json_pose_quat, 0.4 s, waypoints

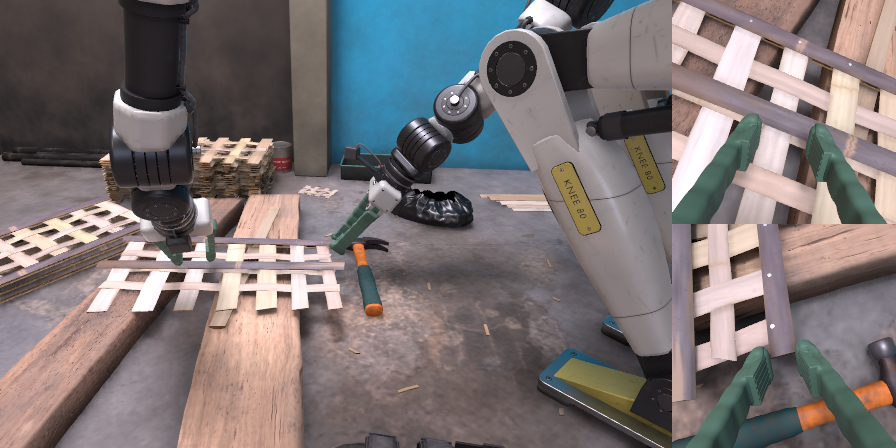R 542 164 75, 42 41 -81, 72 -70 2, 21. L 623 432 108, 56 -36 -75, -49 -87 5, 40. Camera -146 745 535, 70 -58 -42, -64 -77 0
{"right": {"position": [0.542, 0.164, 0.075], "rotation": [0.114, -0.874, -0.372, -0.290], "gripper": 0.021}, "left": {"position": [0.623, 0.432, 0.108], "rotation": [0.114, 0.907, -0.228, 0.336], "gripper": 0.040}}

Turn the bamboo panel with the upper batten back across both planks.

{"right": {"position": [0.543, 0.164, 0.075], "rotation": [0.113, -0.875, -0.373, -0.286], "gripper": 0.000}, "left": {"position": [0.621, 0.436, 0.108], "rotation": [0.128, 0.882, -0.293, 0.347]}}
